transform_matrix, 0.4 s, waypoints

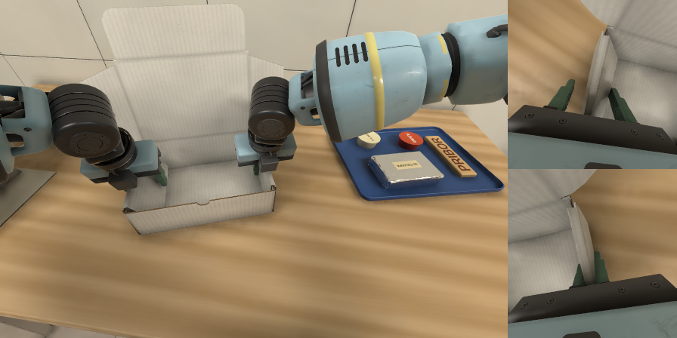R 597 -95 823, 34 0 -94, 2 -100 0, 9. L 582 155 841, 34 0 -94, 3 -100 1, 64. Base. Head -10 45. Camera 226 -14 1202, 70 -12 -71, -17 -98 0
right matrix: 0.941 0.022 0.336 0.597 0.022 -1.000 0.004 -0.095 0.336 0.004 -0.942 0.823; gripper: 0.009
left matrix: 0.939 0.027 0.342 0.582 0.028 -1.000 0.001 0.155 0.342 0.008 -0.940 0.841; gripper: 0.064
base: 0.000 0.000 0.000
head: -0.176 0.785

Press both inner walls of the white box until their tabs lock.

right matrix: 0.937 0.030 0.349 0.598 0.031 -1.000 0.001 -0.095 0.348 0.010 -0.937 0.820; gripper: 0.000
left matrix: 0.939 0.026 0.343 0.593 0.024 -1.000 0.008 0.157 0.343 0.001 -0.939 0.835; gripper: 0.015
